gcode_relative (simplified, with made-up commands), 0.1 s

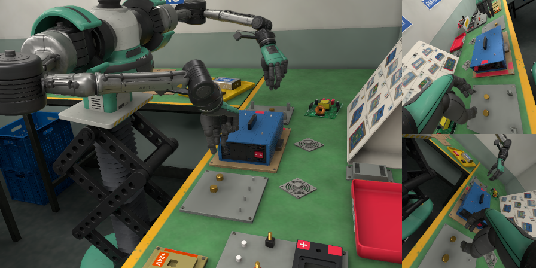R 412 -192 112, 1 0 -100, 6 100 0, 31, tips 15 24 125, 23 70 125, 7 70 125, -10 40 66, -21 39 59. L 465 293 121, 0 1 -100, -55 83 1, 30, tips 15 -24 124, 24 -69 125, 7 -70 125, -10 -40 66, -21 -39 59. Base. Camera 670 -931 492, -34 85 -41, 94 34 -8

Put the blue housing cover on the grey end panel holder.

T1 G91 G1 X-1.0 Y2.6 Z1.3 A0.0 B0.0 C-3.9 S30.7
T2 G91 G1 X-0.6 Y-20.5 Z0.2 A0.2 B-0.1 C4.0 S30.1
